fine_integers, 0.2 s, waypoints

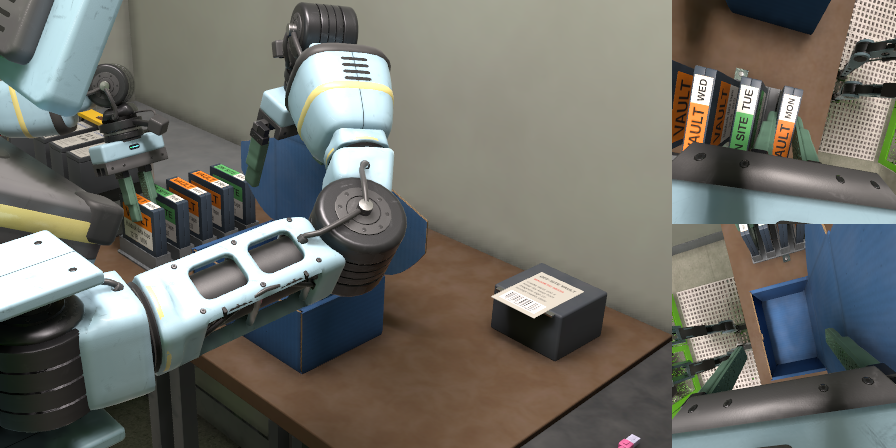R 549 10 254, 0 34 -94, 100 2 1, 110. L 494 315 91, 1 -35 -94, -100 -3 0, 21. Base. Camera -198 -926 733, 60 67 -43, 75 -66 2
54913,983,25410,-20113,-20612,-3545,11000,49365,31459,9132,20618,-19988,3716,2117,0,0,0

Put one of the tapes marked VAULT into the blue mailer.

54915,986,25407,-20114,-20612,-3544,11000,49366,31459,9882,20622,-19975,3710,0,2,-9,-1
